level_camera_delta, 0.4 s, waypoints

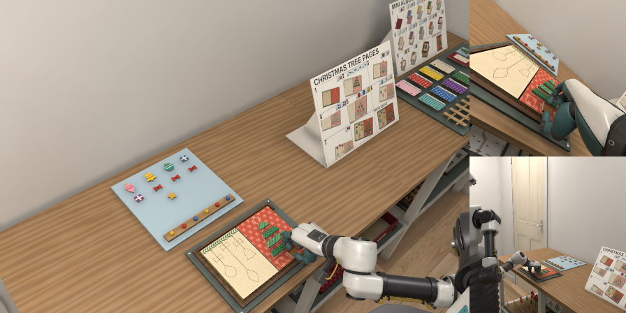R 242 984 635, -18 97 19, -66 -26 70, 8, tips 17 31 107, 18 61 108, 7 45 62, -10 43 56, -22 41 51. Base. Camera 1008, 6 71 70, 100 -9 0

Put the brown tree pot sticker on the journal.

R500503500500500500504t500496500i500503500m500500500r500500500l501499501 B500500500
